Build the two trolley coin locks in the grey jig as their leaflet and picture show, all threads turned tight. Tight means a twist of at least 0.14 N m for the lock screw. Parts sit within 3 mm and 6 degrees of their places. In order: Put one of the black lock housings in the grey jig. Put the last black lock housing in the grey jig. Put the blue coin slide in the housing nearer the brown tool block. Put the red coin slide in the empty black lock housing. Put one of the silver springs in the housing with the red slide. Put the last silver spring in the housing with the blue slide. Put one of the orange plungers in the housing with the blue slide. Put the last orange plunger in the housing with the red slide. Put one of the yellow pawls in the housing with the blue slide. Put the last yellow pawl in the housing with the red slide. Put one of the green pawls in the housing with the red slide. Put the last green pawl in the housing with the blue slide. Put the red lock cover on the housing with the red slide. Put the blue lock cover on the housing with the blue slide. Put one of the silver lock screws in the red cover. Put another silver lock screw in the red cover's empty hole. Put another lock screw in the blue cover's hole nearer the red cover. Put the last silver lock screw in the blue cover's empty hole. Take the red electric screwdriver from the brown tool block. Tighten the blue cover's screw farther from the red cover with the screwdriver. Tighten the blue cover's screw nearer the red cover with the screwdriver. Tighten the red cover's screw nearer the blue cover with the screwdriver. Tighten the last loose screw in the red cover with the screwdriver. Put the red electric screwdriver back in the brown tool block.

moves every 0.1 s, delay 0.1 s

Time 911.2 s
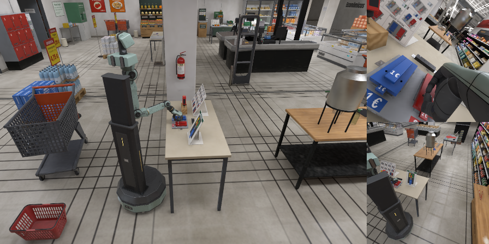C531 R481800758500600500600500503000t522542629i525563631m508553581r487549572e377746709

hold
R500499500
hold
hold
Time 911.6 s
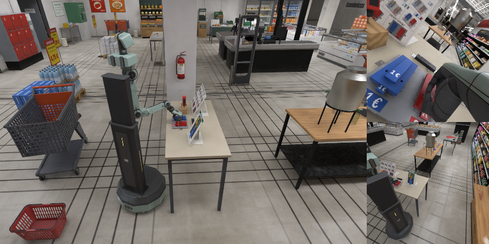C531 R481800758500600500600500503000t522542629i525563631m508553580r487550571e377746709

hold
R502501500
R503502499
R502502499
R500503500
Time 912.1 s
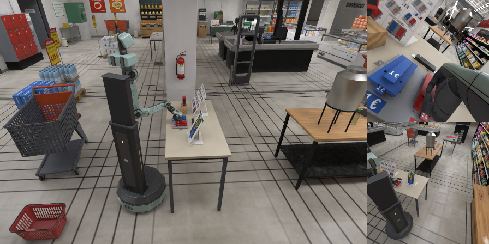C531 R481801758500600500600500503000t522542629i525563631m508553580r487550571e377746709

R500503500
R500502500
R500502500
R500502500
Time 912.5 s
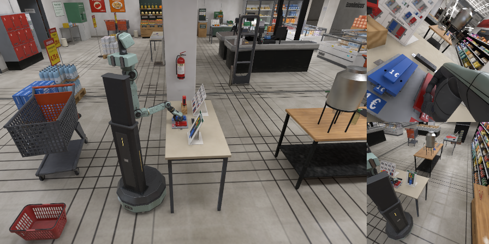C531 R481802758500600500600500503000t522542629i525563631m508553580r487550571e377746709

hold
hold
R500502500
R500503500
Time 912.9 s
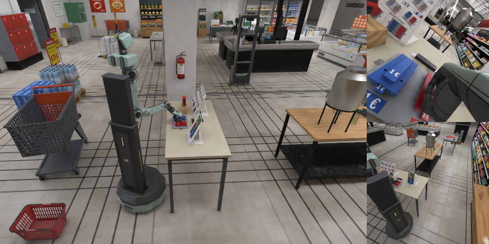C531 R481802758500600500600500503000t522542628i525564631m508553580r487550571e377746709

hold
R500501500t501504498
hold
Rt500503499i500498499
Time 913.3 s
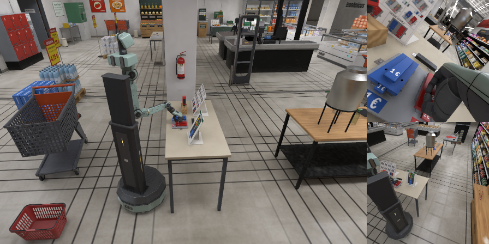C531 R481803758500600500600500503000t522542629i525563631m508553580r487550571e377746709

Rt500501500i500499500
Rt500499500i500501500
hold
Rt500498500i500502500
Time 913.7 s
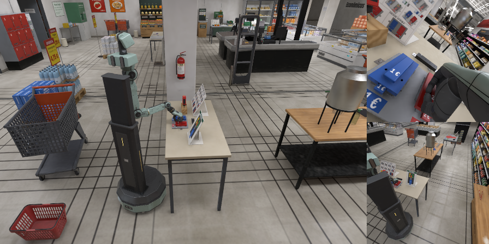C531 R481803758500600500600500503000t522542629i525564631m508553580r487550571e377746709

hold
Rt500496500i500503500
Rt500493501i499507500m500500503r500499503
Ri499508500m500500506r500498505
Rt499496500m500500507r500499506
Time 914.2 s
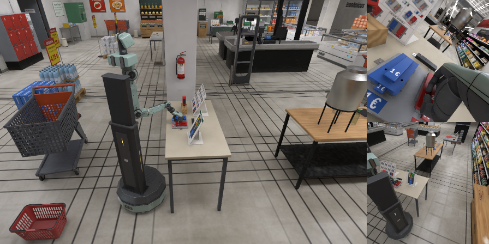C531 R481803758500600500600500503004t523537629i525568631m508553580r487550571e377746709

Rm500500506r500499505
R500498499t500503500m499500504r500500504
R500496499t500504500
R500493500t500505500
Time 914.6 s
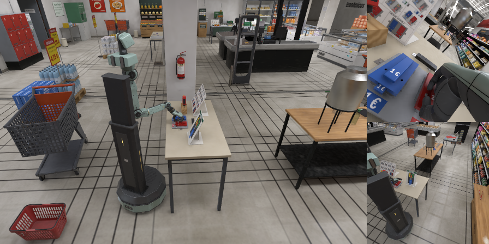C531 R481802758500600500600500503009t522535629i524574631m508552589r487549579e377746709

R500490500t500500499i500498499
R500489500t500501498i500496498m500500497r500500497
R500489501t500498500i500501500m500500501r500500501
R504490503t500501500r500500501
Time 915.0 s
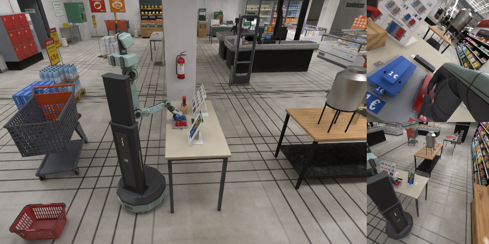C531 R481799758500600500600500503006t522537628i524572630m508552588r487549579e377746709

R510492505500501500500t500501501
R519495509500502500500
R527498514500502500500
R535499518500502500500
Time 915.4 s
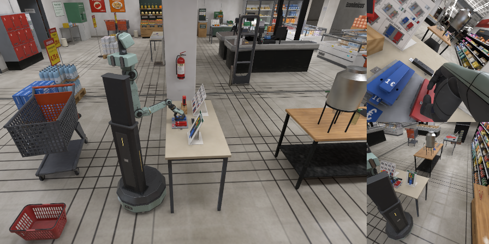C531 R487795761500600500600500501006t522538629i524574631m508552590r487549580e385745714

R541500521500503500500
R543499522500503499500
R542499522500503499500
R538499520500503499500
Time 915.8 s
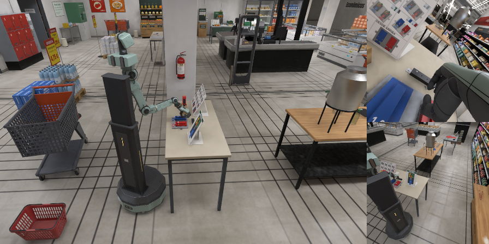C531 R503795769500600500600500497006t522538629i524574631m508552590r487549580e399742722

R534500517500503499500
R528502514
R523505512500502499500
R516510508
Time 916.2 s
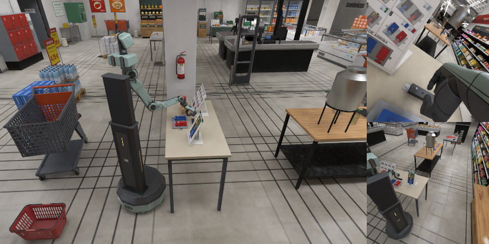C531 R520796778500600500600500493006t522538629i524574631m508552590r487549580e416734732

R508513504
R502512501501501500500
R500508500
R500504500
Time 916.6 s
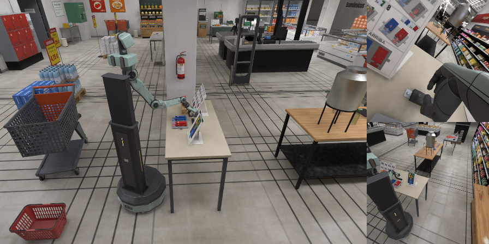C531 R523801780500600500600500492006t522538629i524574631m508552590r487549580e419732734

R500502500
hold
hold
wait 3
R500503504
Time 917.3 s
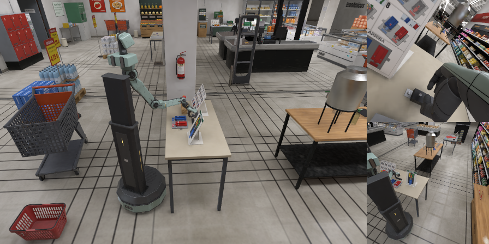C531 R523802780500600500600500491006t522538629i524574631m508552590r487549580e419732734

R500506508
R500510506
R500513502
R500510500
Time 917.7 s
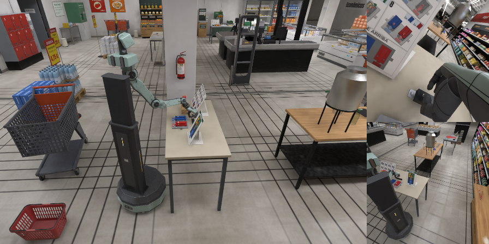C531 R523804782500600500600500492006t522538629i524574631m508552590r487549580e420731736

R501506500
hold
hold
R499500500
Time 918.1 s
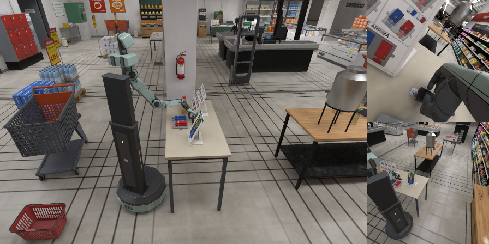C531 R523808782500600500600500492006t522538629i524574631m508552590r487549580e421730736

Rt500504500i500496500
R500500500t500505500i500495500
Ri500495500
Rt500503500i501495500
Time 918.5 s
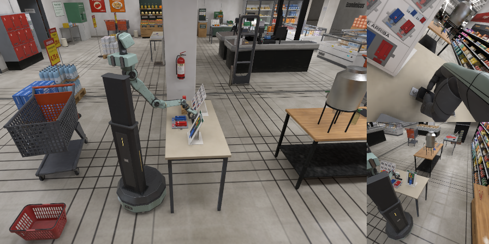C531 R523808782500600500600500491000t522542629i524571631m508552590r487549580e421730736

Rt500503500i501495500
Rt500498500i501494500
Rt500499499i500499499
Rt500502498i500498498m500500497r500500498
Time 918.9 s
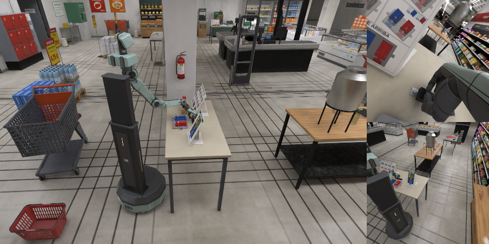C531 R523808782500600500600500492000t522543629i525566631m508552590r487549580e421730736

Ri500500499m500499496r500500496
Ri500498499
Rm500500496r500500496
Rr500501497
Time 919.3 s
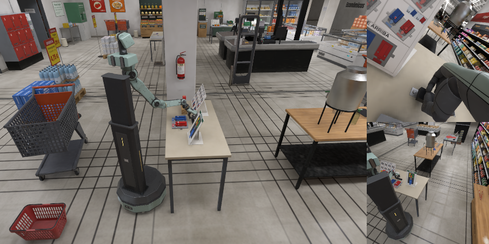C531 R523808782500600500600500491000t522543628i525565630m508552586r487549576e421730736

Rm500501497
hold
hold
R500499500
R500497500
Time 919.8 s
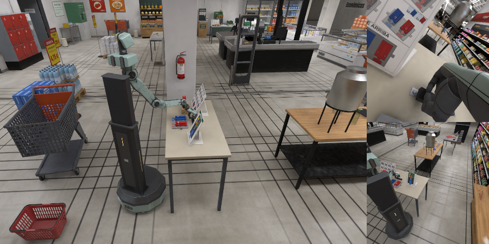C531 R523808782500600500600500491000t522543628i525565630m508553583r487550573e421730736

R500496500
R500496500
R499496500
R500495500
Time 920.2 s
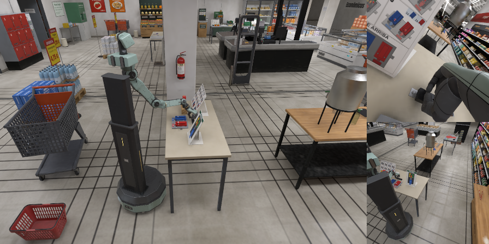C531 R523806782500600500600500491000t522543628i525565630m508553583r487550573e421730736

R500494500
R500492500
R498489500500499500500
R494486500m500500499r500500499
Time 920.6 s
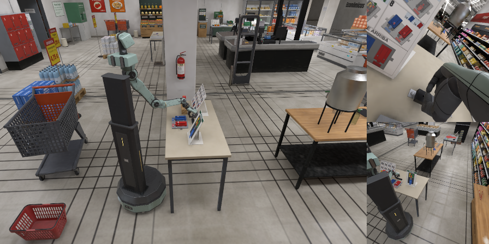C531 R523803782500600500600500492000t522543628i525565630m508553583r487550573e420731735

R485485498499499500500
R475486498499498500500t501503500
R464490497500498500500m500500499r500500499
R455495497500498500500
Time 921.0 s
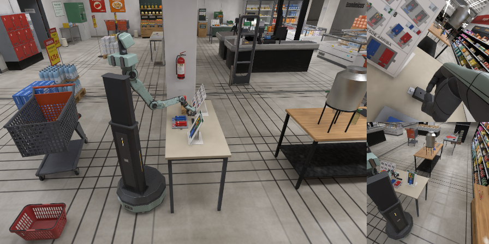C531 R515796781501600500600499494000t522543629i525565630m508553582r487550572e410737731

R452498496500497501500t500503499i500497499m500500499
R453500497500497501500
R458501497500498501500
R462502497500498501500
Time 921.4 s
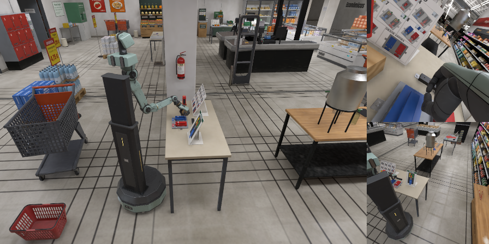C531 R497795780501600500600499497000t522544629i525565631m508553581r487550572e397742724

R467501497500498501500
R472502497
R481506499500499501500
R490510500
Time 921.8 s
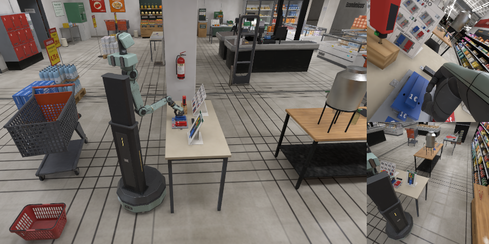C531 R481796778501600500600499500000t522544629i525565631m508553581r487550572e385745717

R497510500
R499508500
R500505500
hold
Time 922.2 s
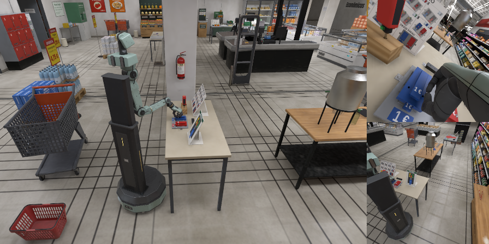C531 R479800778500600500600500500000t522544629i525565631m508553581r487550572e385745716

hold
hold
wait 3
R499501500
R499502501
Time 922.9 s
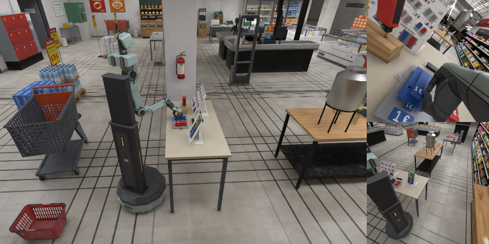C531 R479800778500600500600500500000t522544629i525565631m508553581r487550572e385745716

R499502501
R500502500
R500502500
R500502500
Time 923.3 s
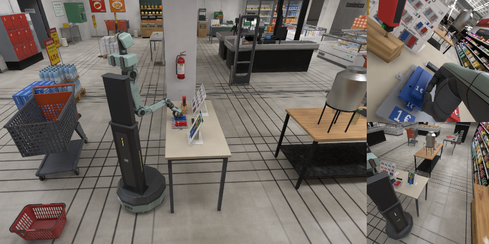C531 R479801778500600500600500500000t522544629i525565631m508553581r487550572e385745716

R500502500
R500503500
hold
hold
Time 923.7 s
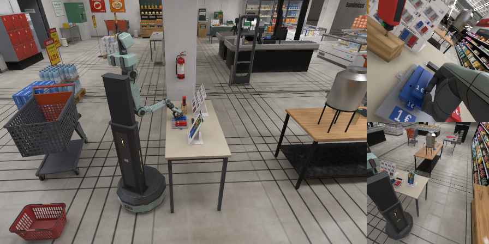C531 R479802778500600500600500500000t522544629i525565631m508553581r487550572e385745716

hold
R500501500
hold
R500501500
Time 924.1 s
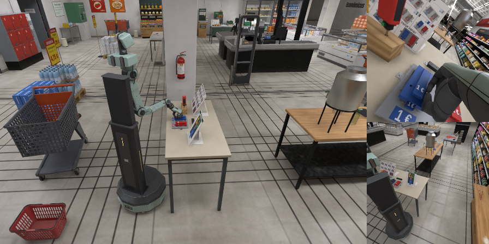C531 R479802778500600500600500500000t522544629i525565631m508553581r487550572e385745716

R500501500
hold
hold
Rt500501500i500499500
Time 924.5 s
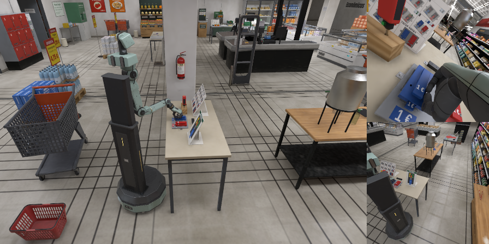C531 R479803778500600500600500500000t522544629i525565631m508553581r487550572e385745716

Rt500499500i500501500
hold
Rt500498500i500501500
Rt500497500i499505500m500500502r500499502
Rt500495500i499507500m500501504r500499505
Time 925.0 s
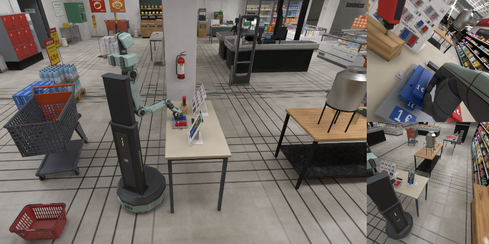C531 R479803778500600500600500500000t522543629i525566631m508553581r487550572e385745716

Rt500497500m500501504r500499506
Rt500499500m500501504r500500505
Rr500500503
Rm500500502
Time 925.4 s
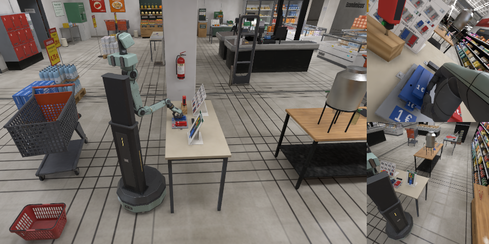C531 R479803778500600500600500500005t522539629i524573631m508554585r487549578e385745716

R500498500m500500502
R500496500
R500493500m500499502
R499490500
